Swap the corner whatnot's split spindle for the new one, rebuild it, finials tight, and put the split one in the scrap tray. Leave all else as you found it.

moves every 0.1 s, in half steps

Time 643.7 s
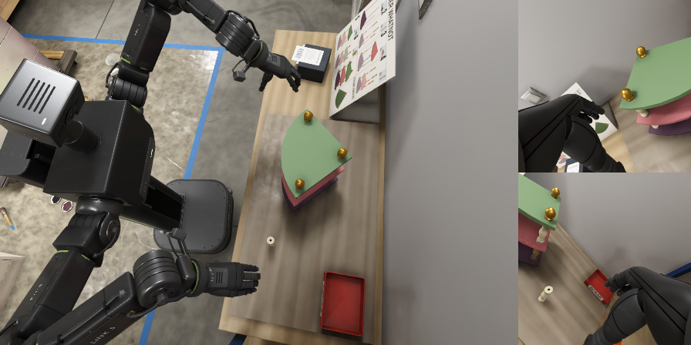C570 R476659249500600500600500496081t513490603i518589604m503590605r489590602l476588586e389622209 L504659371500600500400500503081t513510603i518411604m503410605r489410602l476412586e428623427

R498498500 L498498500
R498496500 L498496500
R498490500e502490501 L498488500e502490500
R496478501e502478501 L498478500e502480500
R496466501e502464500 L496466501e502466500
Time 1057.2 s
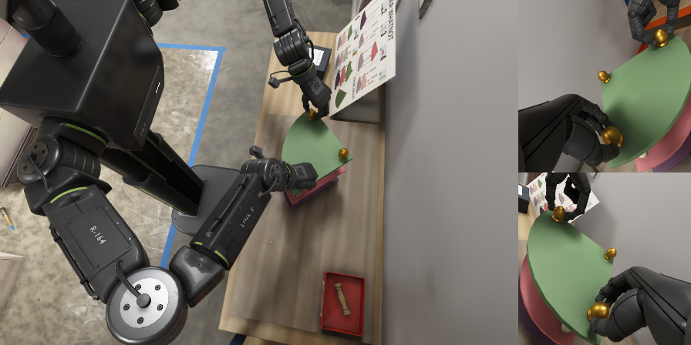C570 R516671305500600500596500527019t512521604i520552605m504553604r492536547l482535543e458600238 L528671357499600500428499570019t513477604i519444605m505447605r492466551l483467546e485604440

R501496502501592498500 L500498500499590498500t501481494i499511497m500509496r500500498l500500498
R499496502499570498500 L500498500497570497500r500500498
R497496503499542498500e521504523 L500498500498542499500m500508497l500499499
Lt500483494i499509497m500507497r499499499l500499499
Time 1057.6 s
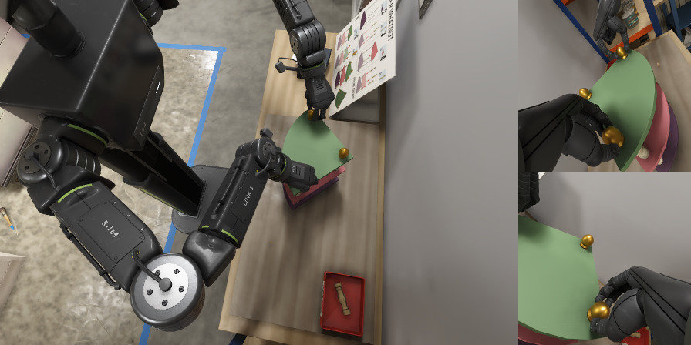C570 R516671305501600500599499486019t511522604i520552605m504554604r492536547l482535543e462603243 L528671357500600500462500593018t513477604i520445605m505448605r492466549l482467544e485603440

Lt499487496i499507498m500504498
Rt505519495 Ll500499499
Lr500499499
Rt505515497i498492498m501495499 Lt500484495i499508498m500505498
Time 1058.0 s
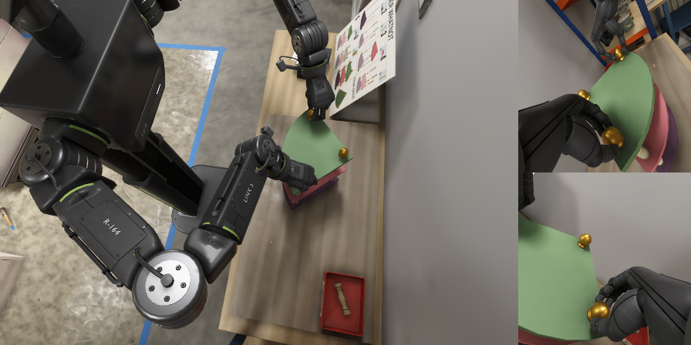C570 R516671306501600500599499483019t512522604i520552605m504554604r492536547l482535543e463602243 L528671357500600500465500594019t513478604i520445605m505447605r491466548l482466543e485604440

Lt500482495i499509498m500506498r500499499
Rt505517495i498491497m500494498 Lt500480494i499510497m500507497r500499499l500499500
R498498501500498500500t504515496i498492497m500494498
R498498499500464500500t502506499i499496499m500498499
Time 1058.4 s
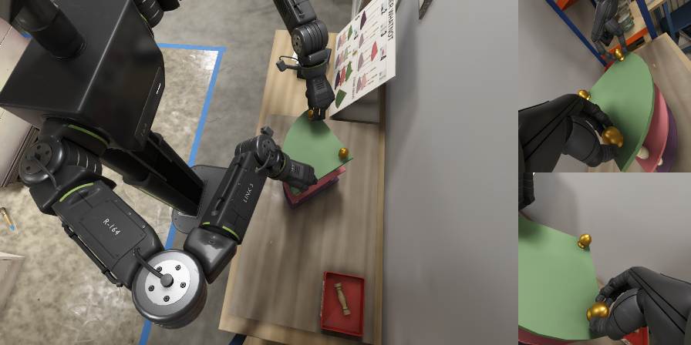C570 R516671306501600500599499483019t512522605i520553606m505554605r492536547l482535543e463602243 L528671357500600500465500593019t512477604i520445605m505447605r492464547l482465543e485604440

R496498499498418501500t500499500i501500500m500501500e464486462
R493500498498380501500t499499500i501501500m500502500
R491500496500362500500t499498500i500502500m500502500e465454470 Lt501484495i499509497m500506498
R493500496502368499500t499498500i500502500m500502500e480446489 Lt500487496i499508498m500505498
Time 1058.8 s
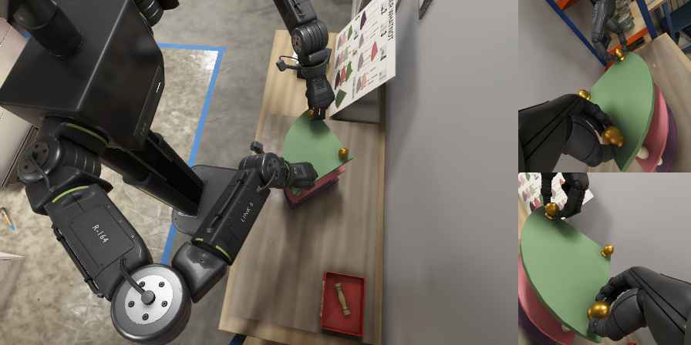C570 R515671306499600499593502536023t512520605i520555606m505557605r492536547l482535543e457599238 L528671357500600500464500593018t512477604i520445605m505447605r492464547l482465543e485603440

R499496496503382497500t500495500i499504500m500504500e494462500
R504494499503396495500t500493500i499510499m500509500r500499504l500499501e499520496 Lm500504499
R504494499501392496500t500495500i499511499m500510500r500499503l501498505e502578493
R500496500501378498500t500501500i500505499m500503500r500498506l500499504 Lt500486496m500505498
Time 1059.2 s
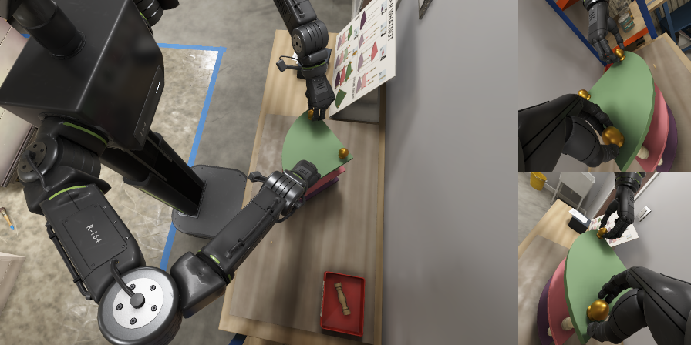C570 R516671305500600498555502584038t512514605i519564605m505565605r492535550l482534544e456598237 L528671357500600500465500593019t512477604i520444605m505447605r492464547l482465543e485603440

R496498499502362499500i501497500m500496500r500499504l501498504 Lt501484495i498509497m500507497
R494498502504354501500i501498500m500497500r500499504l500500504e557566561 Lt501482494i498510497
R495496504506378500500t500507500i500496500m500496500r500500503 Lt501481494i498511497m500507497
R495496505504420501500i500495500m500495500l500500502 Lt501486496i499508498m500504499
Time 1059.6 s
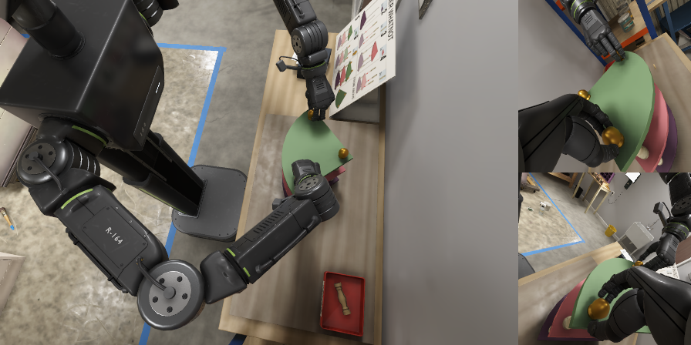C570 R516671305500600499484501599033t512518605i520563605m505563605r492534554l482533549e462611243 L528671357500600500465500593019t512477604i520445605m505447605r492464547l482465543e485603440

hold
Rt500505500i500495500m500495500
Rt500500499i500495500m500495500 Lm500505498
Ri500495500m500495500
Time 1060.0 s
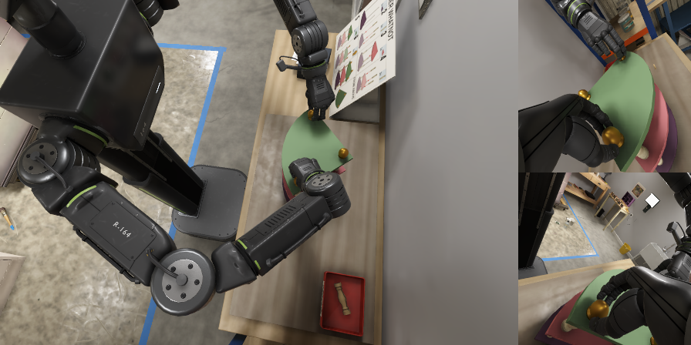C570 R515671305500600500468500595023t513522605i520557605m505557605r492534555l482533550e464612245 L528671357500600500465500594019t512477604i520444605m505447605r492464547l482465543e485603440

Rt500499499i500495500m500495500
Rt500506499i499499499m500499499
R498498499500506500500t501515497i499497499m500497498r500500498l500501498 L496498499500506500500
R498498499500530500500t502522494i499494498m500494497l501500498 L498498499500532500500
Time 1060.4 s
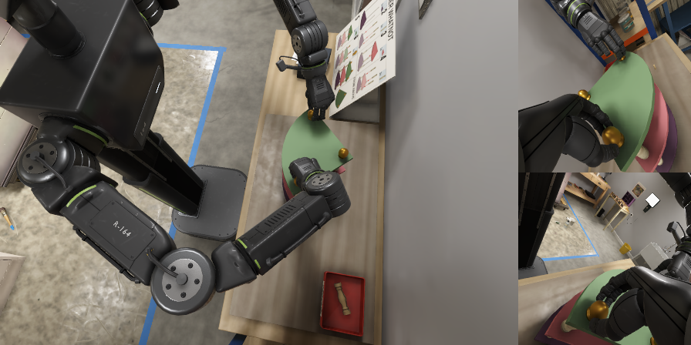C570 R515671306500600500468500595022t512521604i520555605m505555605r492534555l482533550e464612245 L528671357500600500465500594019t512477604i520444605m505447605r492464547l482465543e485603440

R498498501500558500500i499492498m500492497r500500497 L498498499500560500500
R497498503500580500500i499490497m500491496l501500498e463478456 L497498497500582500500
R497498503502590499500r500500498 L495498495498590501500
R497498503502594499500r500500498l500500498 L495498497498594499500e530534446
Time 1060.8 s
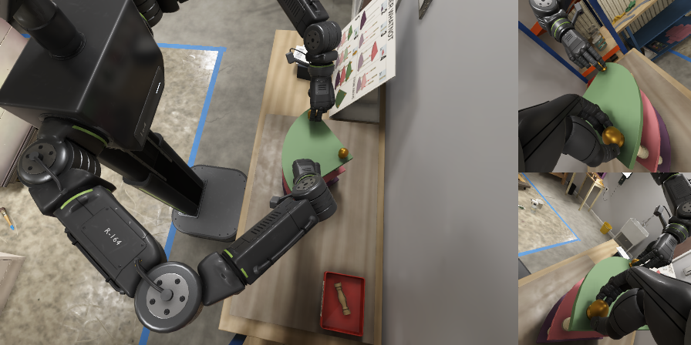C570 R516671305500600499504501600019t512523604i521555605m506555605r492534552l483533547e459609240 L528671357499600501501499600019t513477604i520444605m505447605r492464547l482465543e487609437

R496498501502594499500t503519494m499491497r500500498l500500498 L495498497498594499500t500483495i499510497m500505498
R496498501502594499500 L495498497498596499500t500481494m500506498
R497498503502586499500r500500498l500501498 L496498499500588500500i498511497
R497496503504562499500e499452504 L496498499500564500500e523502442
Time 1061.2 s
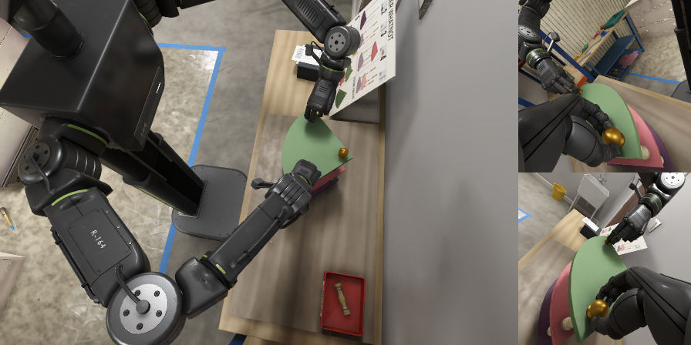C570 R516671305500600499553501585019t512523604i521555605m505554605r492534550l482533545e455601236 L528671356500600499550501587019t514477604i520445605m505448605r492464547l482465543e492613427

hold
Rt504520494m500492497r500501498l500501499
hold
Lt497480493i499511496m500504498
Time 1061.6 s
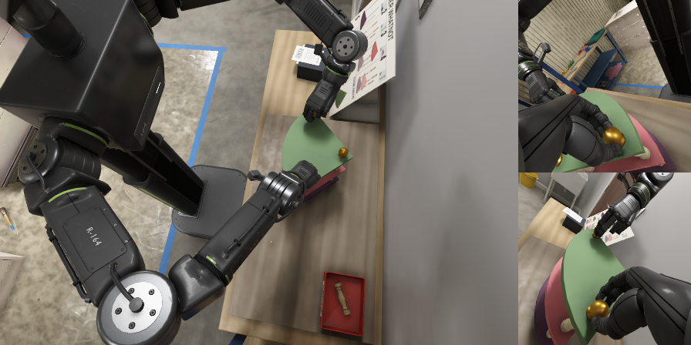C570 R516671305501600500565499576019t511523604i521554605m505554605r492534548l482534544e455597236 L528671356499600499562501578018t515477604i519445606m505448605r492464547l482465543e493612424

hold
hold
R494498502498528501500t505520494r499501499l500500499 L498498501502488499500
R495500504499558502500 L498498501502480499500t496481494
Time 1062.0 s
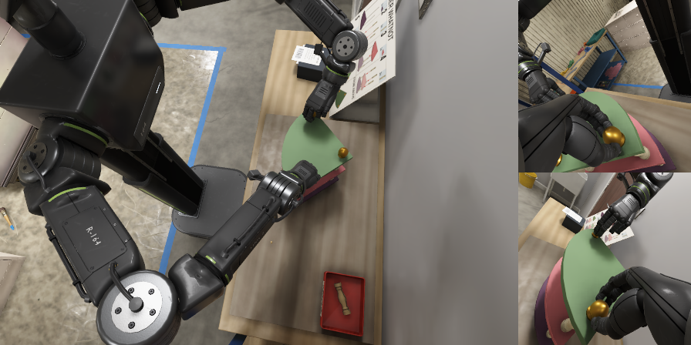C570 R516671305501600500565499576019t511523604i521554605m505554605r492535548l482535543e455597236 L528671356499600499562501578018t515477604i519444605m505448605r492464547l482465543e493612424

R495498504501582502500 L498498501499480498500
R497498505502592499500 L496498501499486498500
R499498504501594498500t507520493r500501500
R501498504501596498500
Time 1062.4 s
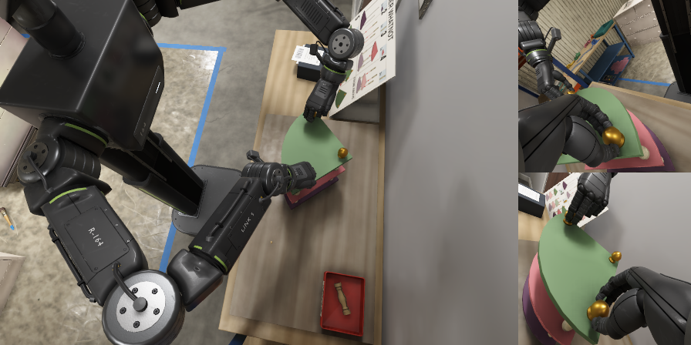C570 R515671306499600500593501538019t510523604i521554605m505554605r491535547l482535543e456600237 L528671356500600500554500584018t512477604i519445605m505448605r492464547l482465543e492612426

R501498504501596498500e537526535 L498498501500500500500
R499498504501592498500 Le506496490
R499498502499568498500
hold
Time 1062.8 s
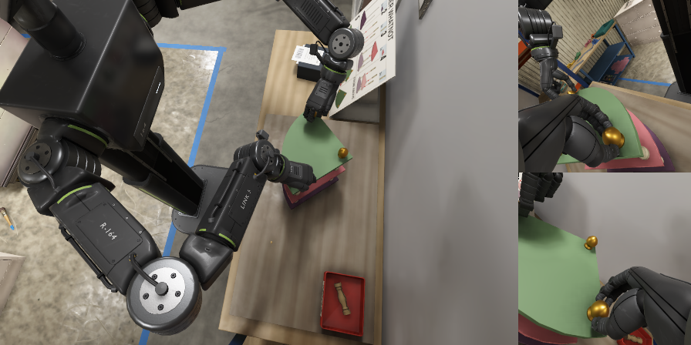C570 R515671306501600501599500490019t510523604i521554605m505555605r491536547l482535543e462603242 L528671356500600500554501584019t512477604i519445605m505448605r492464547l482465543e492611426

R499498502
Rt509520493i498492497
hold
hold
